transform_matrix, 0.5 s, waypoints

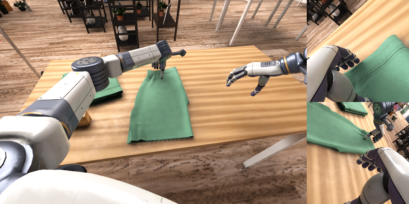R 627 -156 153, 2 14 -99, 10 99 14, 85, tips 15 -3 124, 21 97 125, 4 97 125, -12 97 121, -28 97 106. L 757 238 31, 0 0 -100, -87 -49 0, 79, tips 15 0 125, 21 -94 126, 4 -94 126, -12 -95 122, -27 -93 108. Base. Head 22 50. Camera 121 29 541, 60 24 -77, 37 -93 0
right matrix: -0.995 0.098 0.017 0.627 0.099 0.985 0.141 -0.156 -0.003 0.142 -0.990 0.153; gripper: 0.085; thumb: 0.015 -0.003 0.124; index: 0.021 0.097 0.125; middle: 0.004 0.097 0.125; ring: -0.012 0.097 0.121; little: -0.028 0.097 0.106
left matrix: 0.493 -0.870 0.004 0.757 -0.870 -0.493 0.002 0.238 0.000 -0.004 -1.000 0.031; gripper: 0.079; thumb: 0.015 0.000 0.125; index: 0.021 -0.094 0.126; middle: 0.004 -0.094 0.126; ring: -0.012 -0.095 0.122; little: -0.027 -0.093 0.108
base: 0.000 0.000 0.000
head: 0.383 0.872

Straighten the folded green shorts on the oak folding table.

right gripper: 0.084; index: 0.021 0.096 0.125; ring: -0.012 0.098 0.121; little: -0.027 0.097 0.105
left matrix: 0.494 -0.870 0.004 0.757 -0.870 -0.494 0.002 0.238 0.000 -0.005 -1.000 0.014; gripper: 0.075; thumb: 0.015 -0.004 0.125; index: 0.021 -0.092 0.126; middle: 0.004 -0.092 0.125; ring: -0.012 -0.089 0.122; little: -0.027 -0.091 0.109
